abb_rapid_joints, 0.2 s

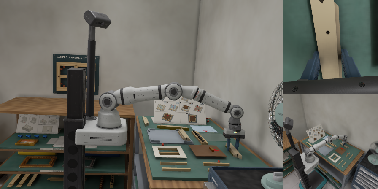R joints 15 71 39 0 70 -99, 785 -198 31, 0 0 -100, -99 11 0, 35. Torso joints 525. Base. Camera 115 -1639 567, 8 98 -16, 100 -8 5
MoveAbsJ [15.2,71.4,38.8,-0.2,69.7,-98.8], vmax, fine, tool0;
g_MoveTo 34.9;
Set_torso [524.9];
Set_base [0.0,0.0,0.0];

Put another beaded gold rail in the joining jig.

MoveAbsJ [15.2,69.9,39.4,-0.2,70.6,-98.8], vmax, fine, tool0;
g_MoveTo 20.9;
Set_base [-0.2,0.0,0.0];
